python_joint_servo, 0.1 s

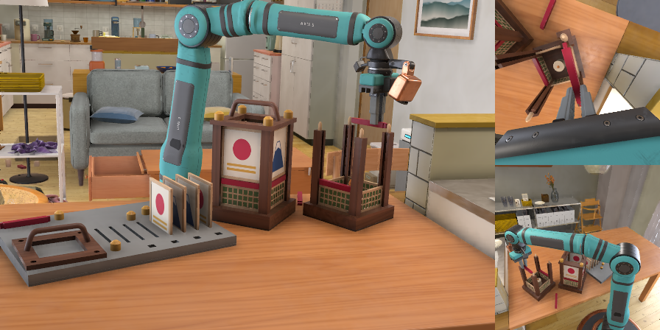R joints -35 2 92 0 85 20, 567 357 262, 1 1 -100, -26 96 1, 12. Camera 1846 -696 519, -86 45 -24, 46 89 3
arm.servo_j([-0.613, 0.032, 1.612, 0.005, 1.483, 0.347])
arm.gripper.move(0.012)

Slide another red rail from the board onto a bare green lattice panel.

arm.servo_j([-0.613, 0.030, 1.626, 0.005, 1.471, 0.347])
arm.gripper.move(0.000)
